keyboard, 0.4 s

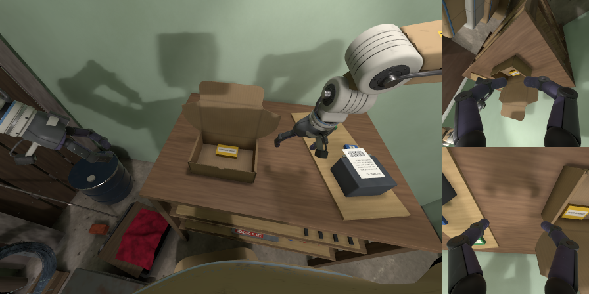R 236 407 340, 0 96 28, -100 -2 8, 93, tips 0 -55 146, 0 55 147. L -270 330 257, 55 81 19, -58 21 78, 26, tips 0 22 130, 0 -21 130. Base. Head -9 50. Camera 541, 0 77 63, 100 0 0

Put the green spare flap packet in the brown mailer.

R> d89 f1 w71 i5 q4 x1
